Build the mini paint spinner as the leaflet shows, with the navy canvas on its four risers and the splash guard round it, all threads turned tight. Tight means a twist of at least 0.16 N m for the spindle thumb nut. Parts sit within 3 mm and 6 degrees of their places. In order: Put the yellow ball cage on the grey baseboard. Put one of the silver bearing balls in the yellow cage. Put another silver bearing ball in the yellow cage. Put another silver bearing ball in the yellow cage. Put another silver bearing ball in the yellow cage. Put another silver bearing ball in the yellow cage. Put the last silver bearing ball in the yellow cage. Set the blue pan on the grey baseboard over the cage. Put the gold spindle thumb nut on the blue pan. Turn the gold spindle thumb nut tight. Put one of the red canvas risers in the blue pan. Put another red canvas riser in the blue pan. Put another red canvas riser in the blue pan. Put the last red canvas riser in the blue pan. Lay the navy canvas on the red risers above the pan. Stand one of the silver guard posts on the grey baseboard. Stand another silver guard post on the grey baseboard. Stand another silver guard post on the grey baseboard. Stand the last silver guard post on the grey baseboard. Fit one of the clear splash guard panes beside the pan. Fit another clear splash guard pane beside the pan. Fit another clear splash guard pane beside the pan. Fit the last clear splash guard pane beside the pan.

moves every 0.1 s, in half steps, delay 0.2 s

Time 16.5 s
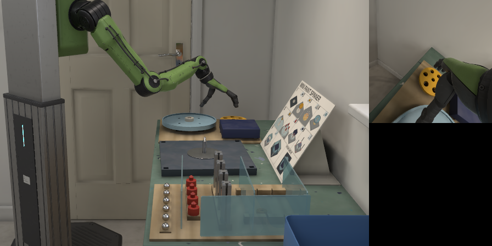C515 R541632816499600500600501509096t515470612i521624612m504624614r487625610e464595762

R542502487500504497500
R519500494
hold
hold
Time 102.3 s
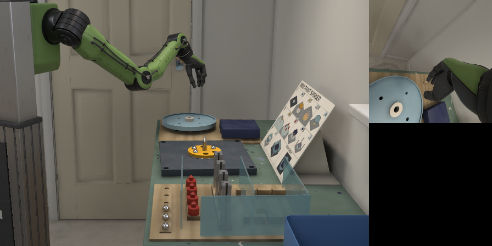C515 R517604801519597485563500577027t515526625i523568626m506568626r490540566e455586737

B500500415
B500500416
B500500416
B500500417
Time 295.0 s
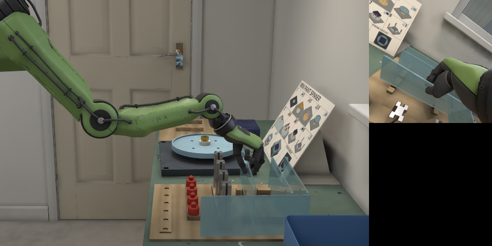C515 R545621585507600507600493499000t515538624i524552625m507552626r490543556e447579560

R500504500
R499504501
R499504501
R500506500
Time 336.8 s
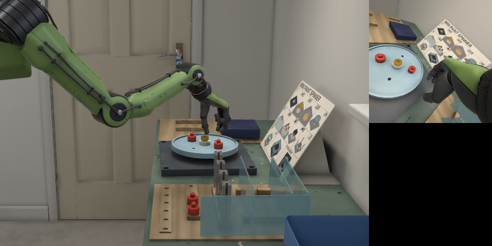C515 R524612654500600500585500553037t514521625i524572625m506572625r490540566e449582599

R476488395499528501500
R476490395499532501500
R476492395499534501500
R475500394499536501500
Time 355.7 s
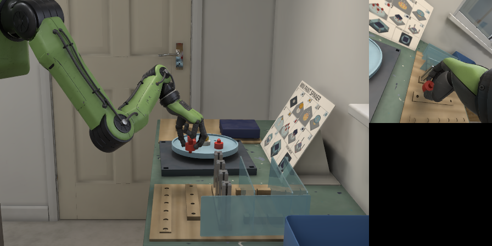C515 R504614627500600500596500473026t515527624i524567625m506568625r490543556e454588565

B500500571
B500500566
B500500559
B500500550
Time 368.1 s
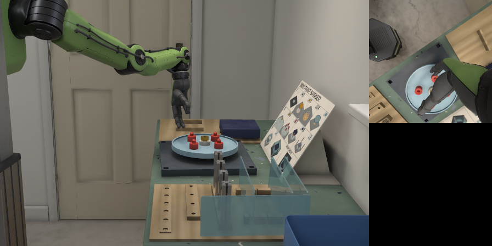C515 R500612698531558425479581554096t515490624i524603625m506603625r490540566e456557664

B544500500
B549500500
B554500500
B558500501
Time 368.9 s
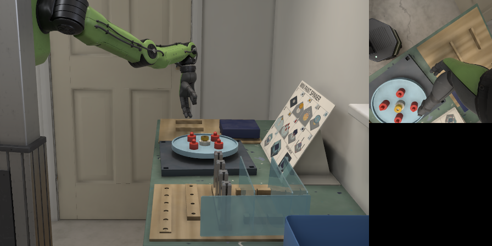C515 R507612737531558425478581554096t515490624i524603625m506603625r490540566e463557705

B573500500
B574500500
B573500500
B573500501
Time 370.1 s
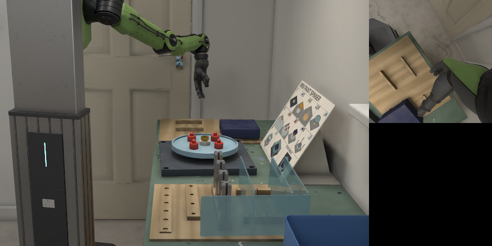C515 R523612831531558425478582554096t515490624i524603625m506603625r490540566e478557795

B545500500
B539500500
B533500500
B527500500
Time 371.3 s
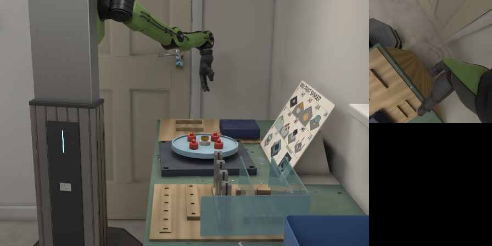C515 R530612864530558424479582554096t515490624i524603625m506603625r490540566e485557829

R503500497 B500500435
B500500430
B500500429
B500500431
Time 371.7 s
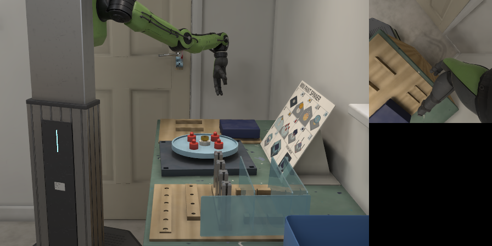C515 R545612840517558420488582556096t515490624i524603625m506603625r490540566e495557813

B500500438
B500500447
B500500460
B500500474
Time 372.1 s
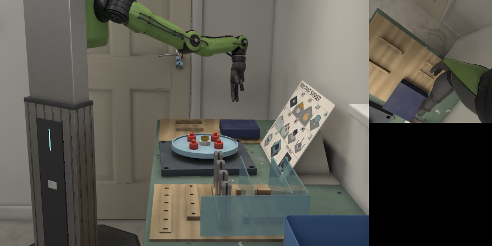C515 R558612807501558418500582558096t515490624i524603625m506603625r490540566e504557791

R497500503 B500500489
R497500505
hold
hold
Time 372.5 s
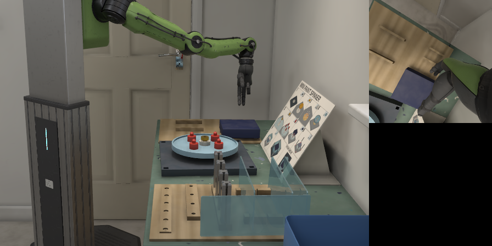C515 R562612792494558419505582558096t515490624i524603625m506603625r490540566e506557781

hold
hold
R500504500
R500512500e500512500
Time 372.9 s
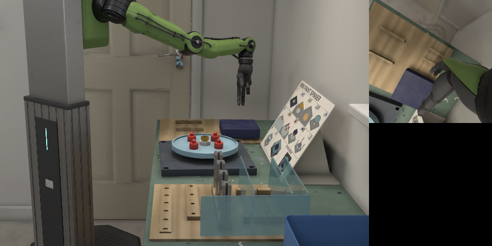C515 R561612793494558419505582558096t515490624i524603625m506603625r490540566e506557781

R499518501e500520500
R500514500e500518500
hold
hold
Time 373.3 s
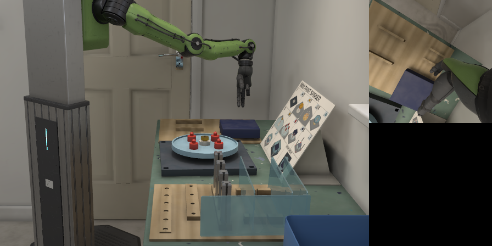C515 R561614793494558419505582558096t515490624i524603625m506603625r490540566e505559781

hold
hold
hold
R497506500499494499500
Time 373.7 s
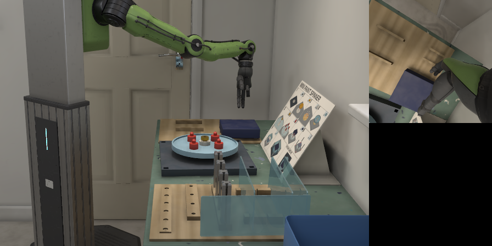C515 R561615793494558419505582558096t515490624i524603625m506603625r490540566e506560781

R493512495497488497500
R491518487496486498500
R494522478496484501500
R500522473494486502500
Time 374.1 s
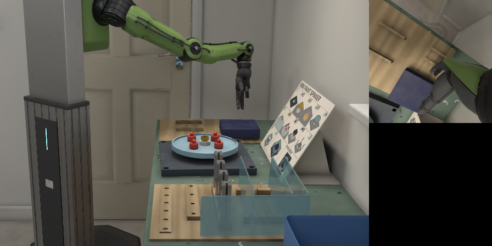C515 R561617792499557418503582557096t515490624i524603625m506603625r490540566e504563780

R504518475496490501500
R504510483499494501500
hold
hold
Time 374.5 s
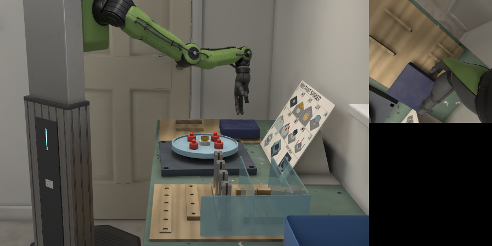C515 R561621787506554416497584554096t515490624i524603625m506603625r490540566e503568776

R499500501500500500500
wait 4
R499500499
hold
hold
hold
R500518492
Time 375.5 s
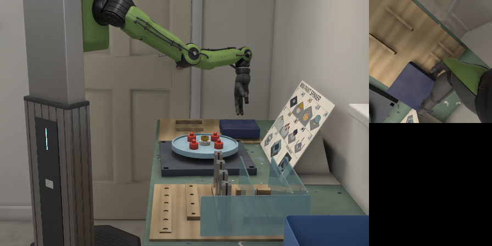C515 R561621787506554416496584554096t515490624i524603625m506603625r490540566e503569776

R502534482499498499500
R503536479
R503528479497498500500
R500518476496500501500
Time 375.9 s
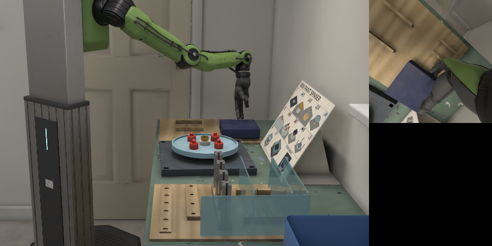C515 R561626784507553416496585553096t515490624i524603625m506603625r490540566e502570775

R497508473494500500500
R493502468493500498500
R492500464492502500500
R492502464492502500500
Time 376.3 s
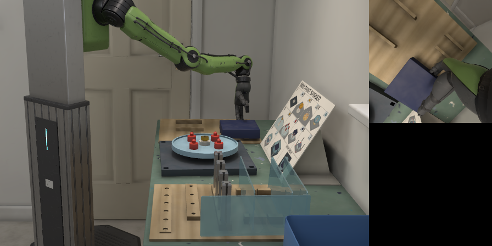C515 R561629780507551414496586551096t515490624i524604625m506603625r490540566e502571772

R493502468492500500500i499499501
R493508483
R492512497
R483516502
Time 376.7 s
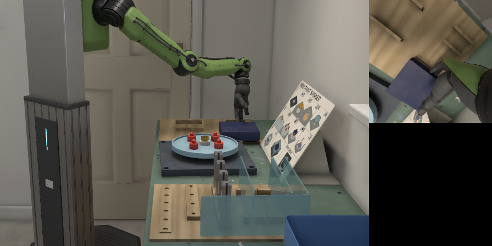C515 R560629772507546412496589546096t515490624i524604625m506603625r490540566e501575767

R477514501
R483508502i501500500
R493502501500500500500
hold
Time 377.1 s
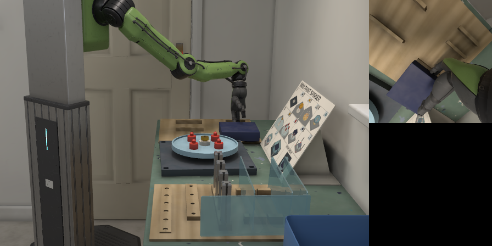C515 R557632772507545411496589545096t515490624i523603625m506603625r490540566e498578766

hold
R500500497
hold
R499498496500500500500
R499498496
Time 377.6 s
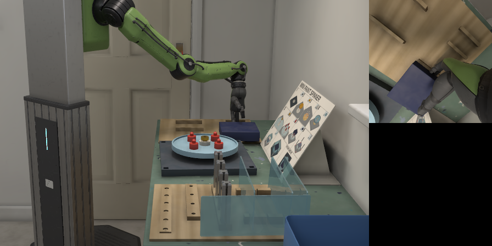C515 R556632772507545411496589545096t515490624i524603625m506603625r490540566e498579765

hold
R500498497500500500500
Ri499500500
R500500500
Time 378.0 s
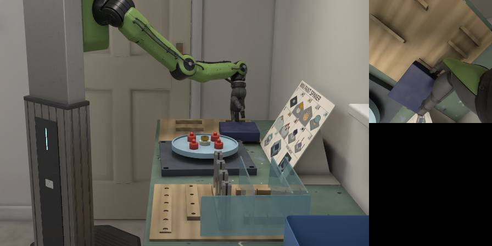C515 R556632771507545411496590544096t515490624i524603625m506603625r490540566e498579765

R498500504i499499500
R500500508
hold
R500502503500500500500i501501500
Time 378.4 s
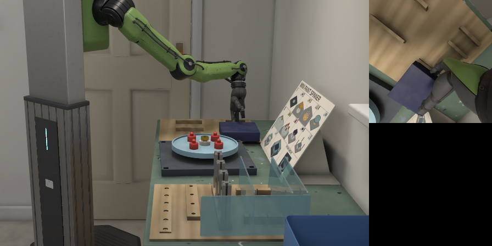C515 R556632772507545411496589545096t515490624i523603625m506603625r490540566e498579765

hold
hold
hold
hold
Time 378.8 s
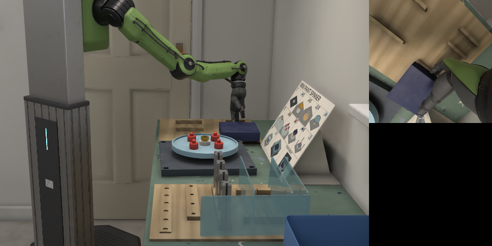C515 R556632772507545411496589545096t515490624i524603625m506603625r490540566e498579766

hold
R500498497
R499498493
R499498493
R499496496500500500500
R500494497
R500492497500500500500
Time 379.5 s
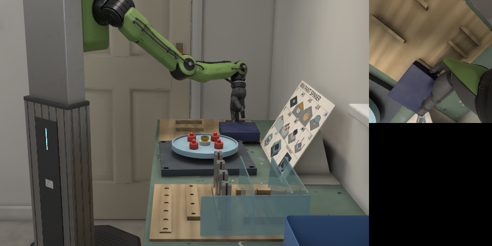C515 R556632771507545411496590544096t515490624i524604625m506603625r490540566e498579765

R500490497
R499490496499500501500i500499500
R499490496i499499500
R500490497499500499500
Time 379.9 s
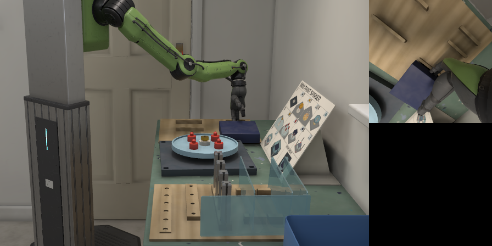C515 R556630771507544411496590544096t515490624i524604625m506603625r490540566e498579764

R499492499
R499494499
R498498504
R499502511501500501500i501500500
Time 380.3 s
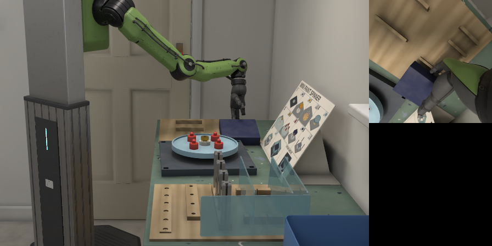C515 R556628771508543410497590543096t515490624i523603625m506603625r490540566e498579764

R499510511
R500514506503500500500
R500516503
R500514500
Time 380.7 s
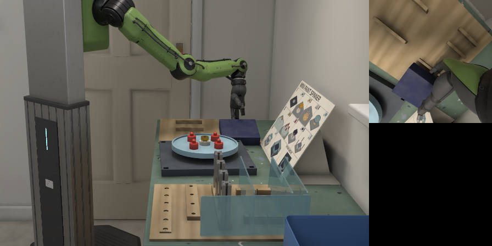C515 R556630772507544411496590544096t515490624i524603625m506603625r490540566e498579765

R500510500
hold
hold
hold
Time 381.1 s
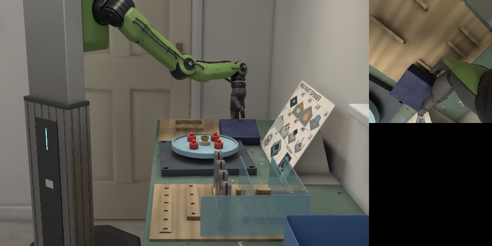C515 R556632772507545411496589545096t515490624i524603625m506603625r490540566e498579765

R499500496
R499500490497500500500
R499500487
R499498487497500500500
R499498487497500500500
R501500486497500500500
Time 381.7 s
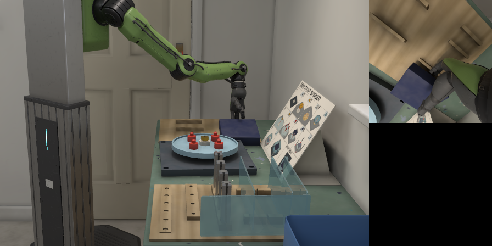C515 R556632771507544411496590544096t515490624i524603625m506603625r490540566e498579764

R501502486497500500500
R499502487
R499500490i499499501
hold
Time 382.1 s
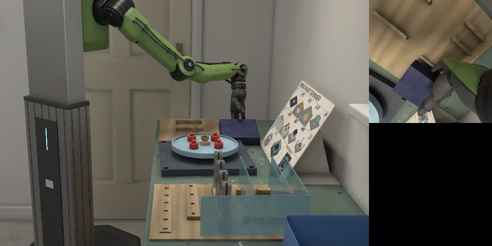C515 R556632768507542410496591542096t515490624i524604625m506603625r490540566e498580763

hold
Ri500497501
Ri498498500m498494500
Rm497485500
hold
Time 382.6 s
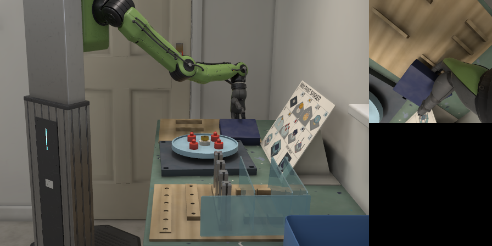C515 R556632767507542410496591542096t515490624i523605624m506602625r490540566e498580762

hold
Rm500494500
Rm500493499
Rm499492499
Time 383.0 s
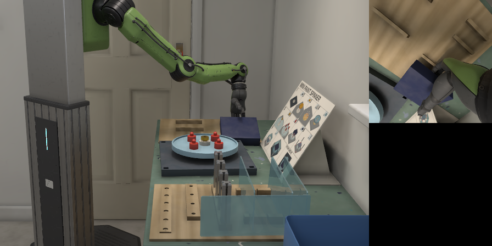C515 R556632767507542409496591542091t515490624i521603624m503590625r490540566e498580762

Rm499492499
hold
hold
hold
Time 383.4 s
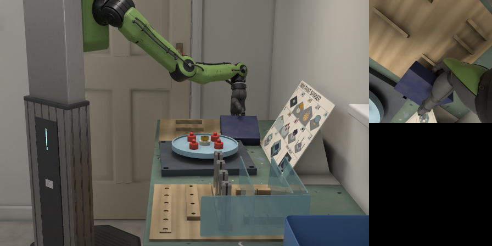C515 R556632767507542409496591541088t515491624i521603624m503584625r490540566e498580762

hold
hold
R499500499500500500500
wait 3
Ri500492502m500507500
Rm500511500
Ri500493501m500511499
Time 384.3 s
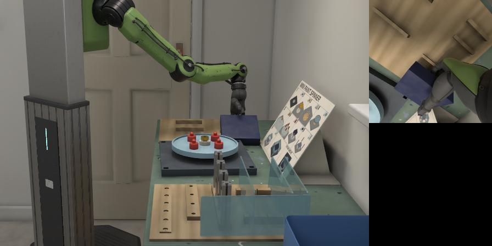C515 R556632766507542409496591541087t515490624i521603624m502581625r490540566e498580762

R500498500i500496500m499508499
Ri500497500m499500499
Ri500496500m500495500
Ri499495500m501493501
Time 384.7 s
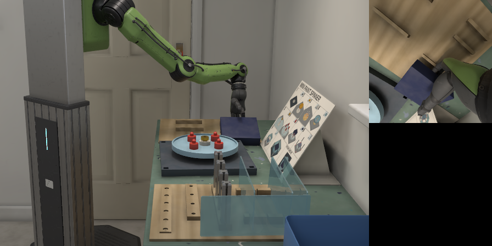C515 R556632766507541409496591541089t515490624i521595626m502594624r490540566e498580762

Ri499495500m501494501
Ri500495500m500492501
Ri500496499m500490500
Rm500490500
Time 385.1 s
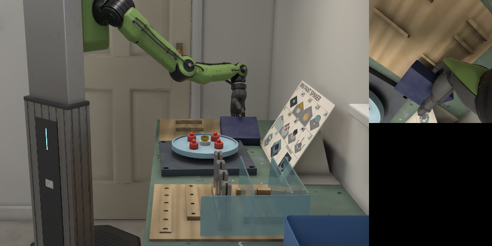C515 R556632766507541409496591541085t515490624i521591626m502590624r490540566e498580762

Rm500494500
Ri500501500m500500499
Rt502510501m500506499
Rt503519502m501509498
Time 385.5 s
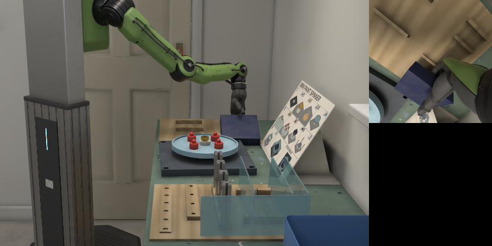C515 R556632766507542409496591541078t515490624i521586625m502580625r490540566e498580762

Rt504534503m501510499
Rt503533499m501509499
Rt503534495i500499501m500501501
Rt504533491i501497501m499495501
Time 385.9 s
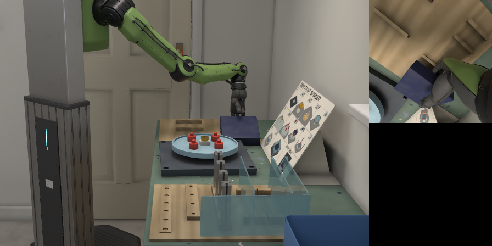C515 R556632766507542409496591541064t518509626i521588625m503589623r490540566e498580762

Rt504530488i501496501m499493501
Rt504528486i500493500
Rt502528485i499489500m500491500
Rt501528485i499487501m500488500
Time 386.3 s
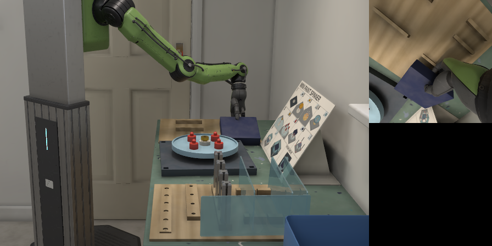C515 R556632766507542409496591541034t521542623i522591626m502591624r490540566e498580762

Rt500528484i499486501m500486499
hold
Ri500485501
hold
hold
R501502504
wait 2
R501490504
R501478504
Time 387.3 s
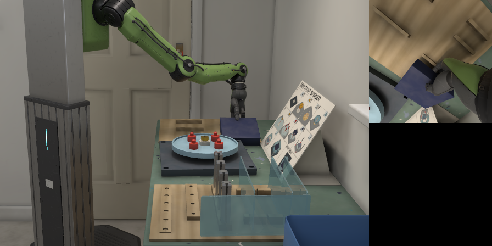C515 R556632766507541409496591541032t520546622i521594625m501593625r490540566e498580762

R503466503499500499500
R501458501
R499456499497500500500
R499460499
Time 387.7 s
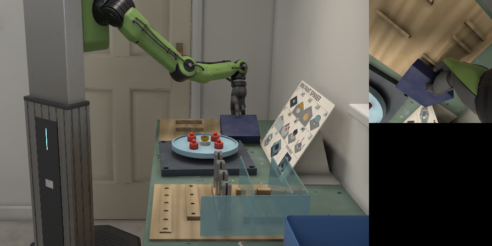C515 R556628767508541409496591541032t520547622i520594625m501593625r490540566e498580761

R499468499
R497476497499502501500
R497486497
hold
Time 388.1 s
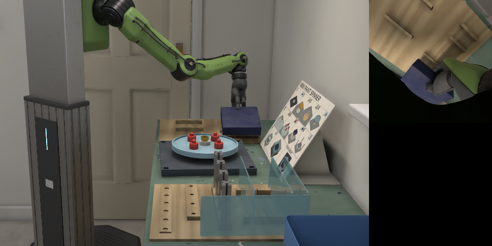C515 R556620767508540409496592540032t520547622i520594625m501593625r490540566e499579760

hold
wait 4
R497498497497500500500
hold
R497498497
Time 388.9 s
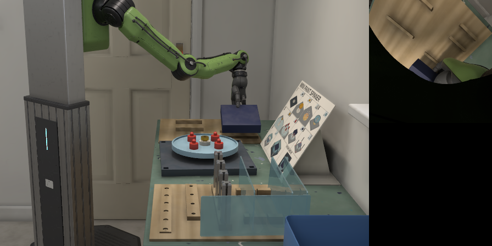C515 R556619767507540408496592539032t520547622i520594625m501593625r490540566e499578760

hold
hold
R501494510501492499500
R501490523506486498500
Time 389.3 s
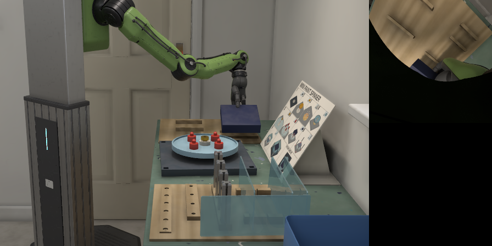C515 R556619766507539408496592539032t520547622i520594625m501593625r490540566e499578760

R502486530506482498500
R502484533506480498500
R502484533507478496500
R501484531507478496500
